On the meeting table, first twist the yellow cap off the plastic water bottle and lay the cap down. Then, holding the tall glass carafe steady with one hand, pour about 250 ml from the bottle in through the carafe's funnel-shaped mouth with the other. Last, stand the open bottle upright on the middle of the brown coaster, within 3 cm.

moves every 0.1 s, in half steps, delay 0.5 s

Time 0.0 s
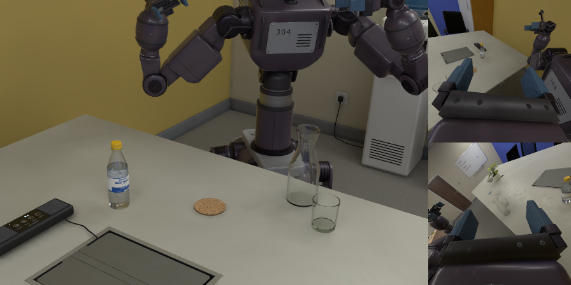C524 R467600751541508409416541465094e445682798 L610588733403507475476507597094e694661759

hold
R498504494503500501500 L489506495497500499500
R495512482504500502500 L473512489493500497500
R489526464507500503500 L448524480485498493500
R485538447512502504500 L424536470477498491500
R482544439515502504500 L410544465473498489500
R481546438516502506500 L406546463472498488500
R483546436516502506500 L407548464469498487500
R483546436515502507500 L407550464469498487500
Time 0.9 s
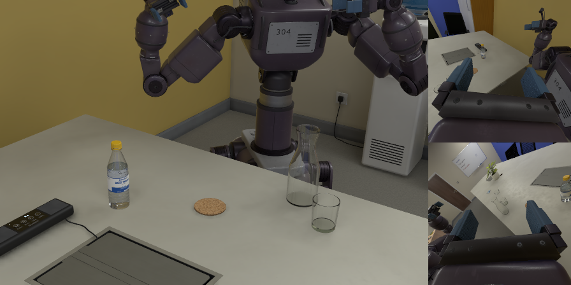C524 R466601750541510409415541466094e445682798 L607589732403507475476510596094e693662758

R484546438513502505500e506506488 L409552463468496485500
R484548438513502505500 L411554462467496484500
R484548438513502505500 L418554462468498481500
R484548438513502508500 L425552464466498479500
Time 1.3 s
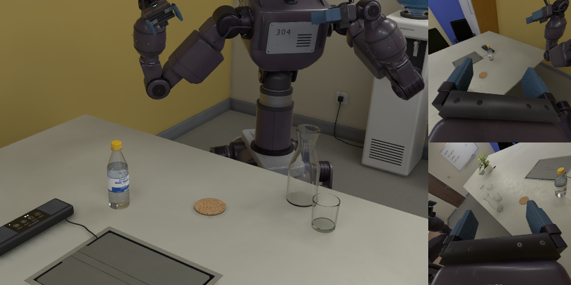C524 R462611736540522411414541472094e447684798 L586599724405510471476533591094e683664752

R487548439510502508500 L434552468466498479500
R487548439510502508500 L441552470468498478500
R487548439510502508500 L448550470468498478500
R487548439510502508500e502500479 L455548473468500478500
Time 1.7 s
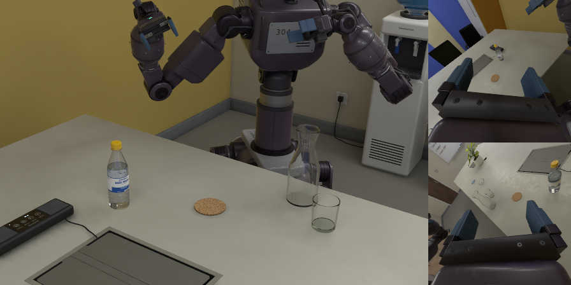C524 R459621722538533413412541476094e448685796 L566611716407513467480556580094e671666747

R488550440509502506500 L463548477471500476500
R488550440507502507500 L468546478471500476500
R488550443507502510500 L475544481472500473500
R489550442506504508500 L480542482474502472500
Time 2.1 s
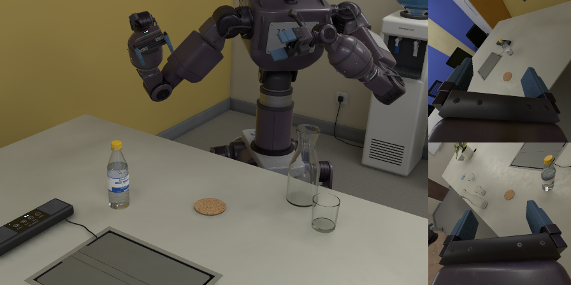C524 R456631710536541416410538480094e448685794 L553621710409518463488575565094e663665743

R489552442506504508500 L489540484474502472500
R489554442504502509500 L494538485474504472500
R489554445501504509500e516510477 L498538487477504470500
R488554447498504508500 L500536490478506469500
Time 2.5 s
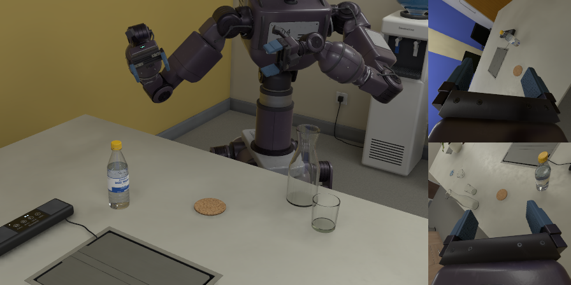C524 R454643695532549419407534484094e449685789 L544632704413525457504590543094e660663740

R488556447498504508500 L504534492478506469500
R486558449497504509500 L509530492481508469500
R488560450495506511500 L512528492483510468500
R487560453495506511500 L513528494482510466500
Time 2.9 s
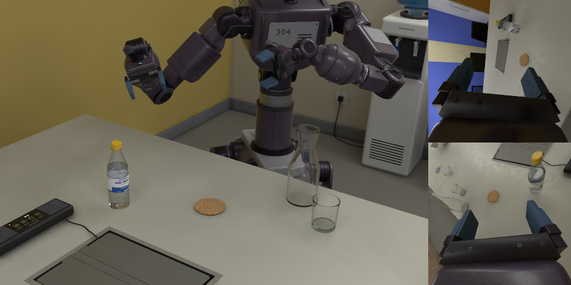C524 R451655682527554420405528486094e450685785 L541641700418534453525594524094e659658737

R484560455492506510500 L514526495485510467500
R482562459488508511500e533524487 L515522497487512467500
R481564462485508510500 L517520496487514467500
R478566464484510509500 L515518497489514466500
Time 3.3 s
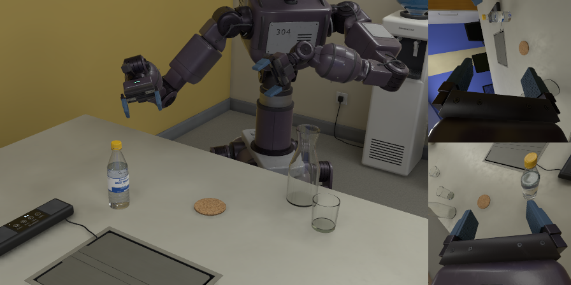C524 R449665672522554419403522488094e454688781 L542647699424543451545589509094e661650734

R475566471482512510500 L512516496491516465500
R474566477480512509500 L511514498493518466500
R470562482477512509500 L511512498495518467500
R469560487477512509500 L508510497495518467500
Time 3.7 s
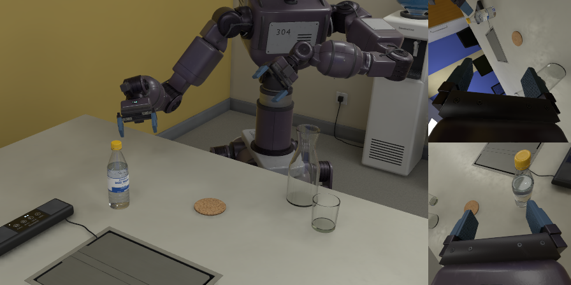C524 R446681661513550414401513492094e459691778 L546653697434556451568573492094e662639731

R470554492476512507500e524514503 L503508498496520466500
R472548495477510506500e517510503 L501508497499522467500
R477538499483510504500 L498506497500522468500
R484526501489508502500 L494504495503522469500
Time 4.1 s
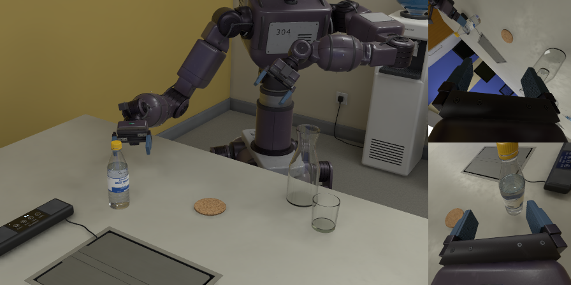C524 R440695654504538408400505498094e466696777 L549657697444569454582553478094e662628729

R491512501494504502500 L489500495504522471500
L485500496504524471500
L479500495504526471500
R499500498 L475498493507526471500
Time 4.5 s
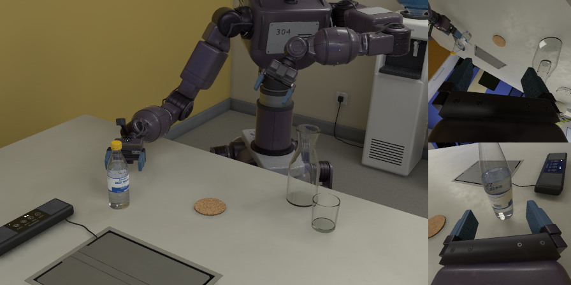C524 R434706653494522403400501506094e470699778 L550659696456580460588531464094e657617727

L473496492509524474500
L470494492507524475500
L475496493506520481500
L482496495505512487500
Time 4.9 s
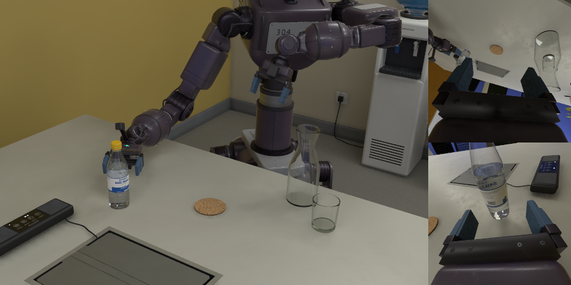C524 R433709653492518402400500509094e471700778 L547659695467589468586514451094e648609725

L492498498503506493500
L497498499
hold
hold
